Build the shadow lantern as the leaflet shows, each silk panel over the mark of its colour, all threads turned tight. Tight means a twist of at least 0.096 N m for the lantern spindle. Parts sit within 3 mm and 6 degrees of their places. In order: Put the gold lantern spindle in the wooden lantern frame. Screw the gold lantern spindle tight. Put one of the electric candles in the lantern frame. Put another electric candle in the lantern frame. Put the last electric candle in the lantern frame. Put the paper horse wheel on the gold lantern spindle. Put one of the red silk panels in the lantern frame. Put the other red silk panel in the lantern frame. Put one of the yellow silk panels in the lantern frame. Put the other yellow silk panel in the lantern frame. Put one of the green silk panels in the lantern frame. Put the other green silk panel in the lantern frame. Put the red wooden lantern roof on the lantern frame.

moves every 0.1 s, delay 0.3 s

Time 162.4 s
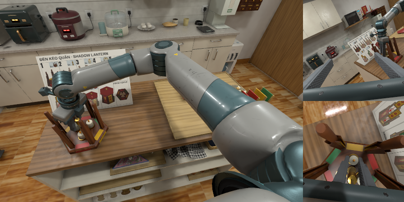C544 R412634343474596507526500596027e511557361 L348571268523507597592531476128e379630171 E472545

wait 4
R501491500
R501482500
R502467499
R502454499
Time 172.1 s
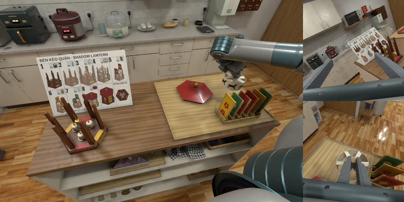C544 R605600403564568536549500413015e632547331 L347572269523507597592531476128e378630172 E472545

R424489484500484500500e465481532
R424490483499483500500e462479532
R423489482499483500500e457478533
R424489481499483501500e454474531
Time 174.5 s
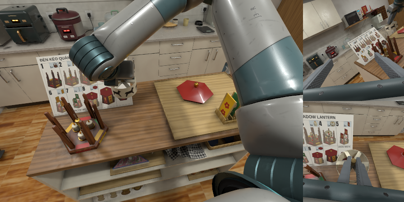C544 R465579363497568573600499504015e534501354 L348572269523507597592531476128e379630171 E472545

R429490467500483500500e454499484
R430492467500482500500e456502484
R434500468500481501500e460511490
R442508471500482501500e466520496
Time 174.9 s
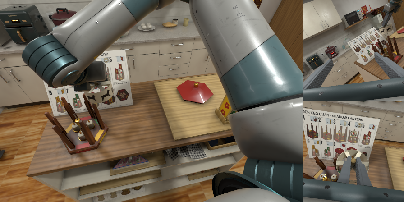C544 R442576353484568572598500522015e518500349 L348572269523507597592531476128e379630171 E472545

R459516479500485501500
R475518487500488501500
R489514494
R497508497
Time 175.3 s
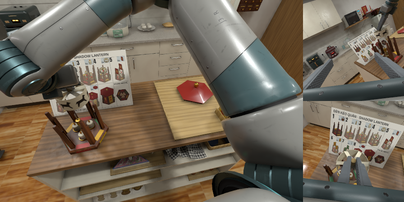C544 R423577344471568567592499540015e507504346 L348572269523507597592531476128e379630172 E472545

hold
hold
hold
hold
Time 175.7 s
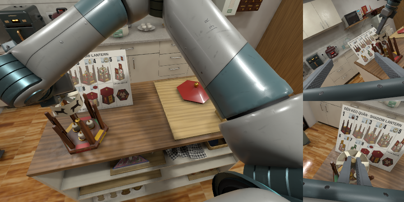C544 R419581342467568565589500546015e505507347 L348572269523507597592531476128e379630171 E472545

hold
hold
R503499500
hold
R503499500
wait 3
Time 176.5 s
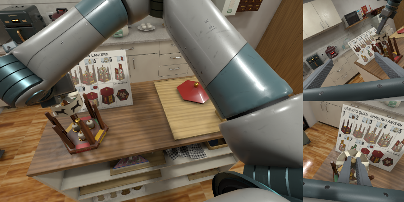C544 R420581342467568565589500546015e506507348 L348572269524507597592531476128e379630172 E472545

R502504499
R502511499
R502522499
R502532500
R502540500e487525505
R502543500e487527505
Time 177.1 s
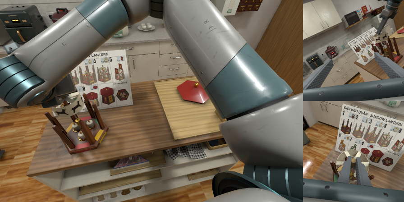C544 R420583342467568565589500546015e505509348 L348572269523507597592531476128e379630172 E472545

R502538499e488524504
R502531499e490522503
R502523499e493517503
R501518499e494515502
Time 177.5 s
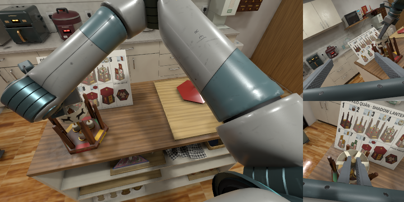C544 R420595342467568565589500546015e501517350 L348572269523507597592531476128e379630171 E472545

R501515499e496511502
R501513499
R501512499
R502512499
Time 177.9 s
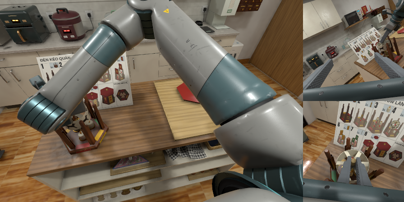C544 R420603342467568565589500546015e499522350 L348572269523507597592531476128e379630171 E472545

hold
R502504499499500500500
R502501499
hold
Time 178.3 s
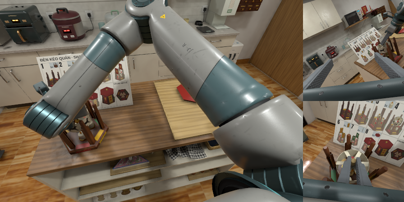C544 R420607342466568565589500546015e498524351 L348572269523507597592531476128e379630171 E472545

hold
R502499499500500500521
hold
R502499499
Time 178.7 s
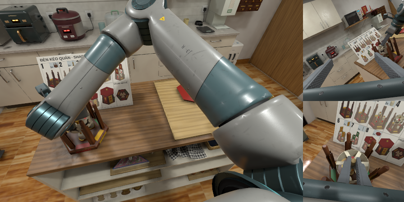C544 R420608342466568565589500546015e498525351 L348572269523507597592531476128e379630171 E472545

hold
R501496500
R501491500
R501481500
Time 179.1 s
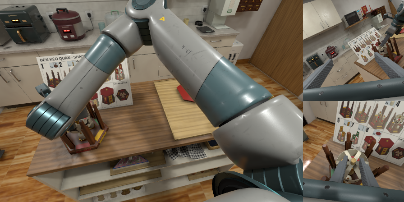C544 R420608342466568565589500546036e498525351 L348572269523507597592531476128e379630172 E472545

R502470500e507479497
R502461499
R501456499
R501459499
